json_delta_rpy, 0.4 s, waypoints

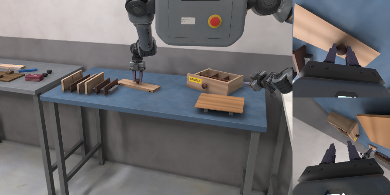R 356 -281 152, 90 33 -29, -44 59 -68, 40. L 586 373 45, 0 0 -100, -8 -100 0, 31. Base. Camera -1215 -4 654, 91 16 -37, 17 -98 -1

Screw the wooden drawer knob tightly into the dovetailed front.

{"right": {"position": {"x": -0.3, "y": -0.3, "z": 0.3}}, "left": {"position": {"x": -1.6, "y": -0.7, "z": -5.1}, "rotation": {"roll": 0.0, "pitch": -0.1, "yaw": -48.6}, "grip": 0.27}, "base": {"forward": 0.1, "left": 0.0, "turn_left": 0.0}}
